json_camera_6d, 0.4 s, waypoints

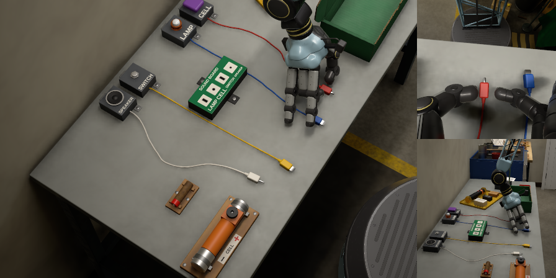R 286 -124 1700, 41 69 60, -55 71 -44, 26, tips 0 -26 158, 30 122 159, 0 23 160, -30 123 158. Camera 1456, -3 -48 -88
{"arm": {"position": [0.286, -0.124, 1.700], "rotation": [0.728, 0.146, -0.670, -0.548, 0.711, -0.441], "gripper": 0.026, "thumb": [0.000, -0.026, 0.158], "index": [0.030, 0.122, 0.159], "middle": [0.000, 0.023, 0.160], "ring": [-0.030, 0.123, 0.158]}}

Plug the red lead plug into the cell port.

{"arm": {"position": [0.286, -0.119, 1.710], "rotation": [0.729, 0.146, -0.669, -0.547, 0.711, -0.441], "gripper": 0.026, "thumb": [0.000, -0.026, 0.158], "index": [0.030, 0.125, 0.156], "middle": [0.000, 0.023, 0.160], "ring": [-0.030, 0.125, 0.157]}}
